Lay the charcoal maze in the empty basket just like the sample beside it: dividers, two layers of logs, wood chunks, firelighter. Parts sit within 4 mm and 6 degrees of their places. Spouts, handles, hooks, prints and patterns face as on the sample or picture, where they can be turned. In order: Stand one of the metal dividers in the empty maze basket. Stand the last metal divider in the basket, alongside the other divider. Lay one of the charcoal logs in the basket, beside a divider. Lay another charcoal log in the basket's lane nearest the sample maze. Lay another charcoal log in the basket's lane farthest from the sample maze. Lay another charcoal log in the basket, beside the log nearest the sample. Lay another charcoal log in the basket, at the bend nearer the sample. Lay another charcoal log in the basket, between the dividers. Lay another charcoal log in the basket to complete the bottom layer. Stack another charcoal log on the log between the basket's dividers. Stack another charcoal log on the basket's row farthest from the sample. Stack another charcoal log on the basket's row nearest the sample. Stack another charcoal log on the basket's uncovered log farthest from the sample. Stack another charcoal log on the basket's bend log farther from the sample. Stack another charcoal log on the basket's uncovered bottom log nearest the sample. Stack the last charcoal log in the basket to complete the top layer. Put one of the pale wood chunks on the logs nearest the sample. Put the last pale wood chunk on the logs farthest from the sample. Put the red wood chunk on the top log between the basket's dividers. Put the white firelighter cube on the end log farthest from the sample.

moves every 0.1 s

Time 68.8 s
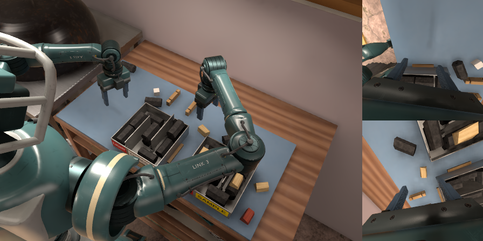C552 R528698412499600500432499427080e541645338 L437705432493599489578512561074e372643417

L462511530502515496500
L463513528502515497500
L464515527503514497500e470502500
L475514519502510498500
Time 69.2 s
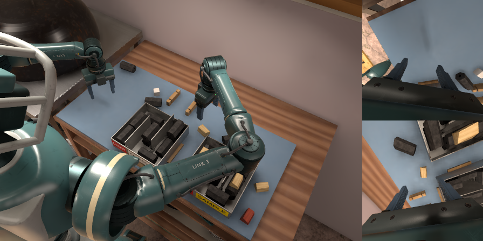C552 R528697412499600500432499427080e541645338 L421711444496600494590506544074e357645418

L485512511501506499500
L494508505
hold
L500500500
hold
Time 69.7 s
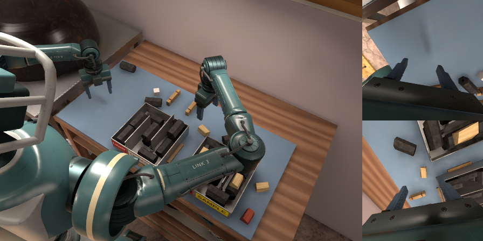C552 R528698412499600500432499427080e541645338 L419714445496600494591506541074e354646417

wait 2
B500501495
B500504482
B500509465
B500513450
